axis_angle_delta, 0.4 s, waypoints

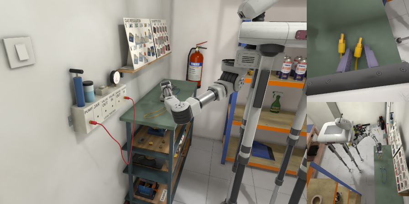R 627 -130 815, -1 -50 -86, -100 2 0, 32. Base. Camera 212 1122 1392, 37 -85 -38, -91 -41 1

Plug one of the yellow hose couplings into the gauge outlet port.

position: 0.0 0.0 -0.1; rotation: 0.97 -0.22 0.06 0.1; gripper: 0.0
base: 0.0 0.0 0.0
